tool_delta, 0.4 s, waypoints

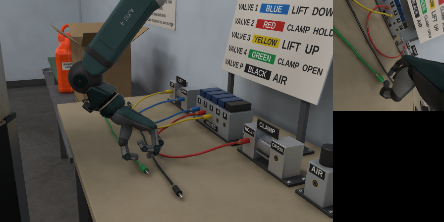R -53 375 742, 12 93 -34, 94 0 34, 9, tips 18 30 106, 18 64 107, 6 43 74. Base. Camera 406, 0 32 95, 100 -1 0

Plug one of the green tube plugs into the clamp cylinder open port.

R509503519501500503499t500500501i500499500m500501501 B500500500
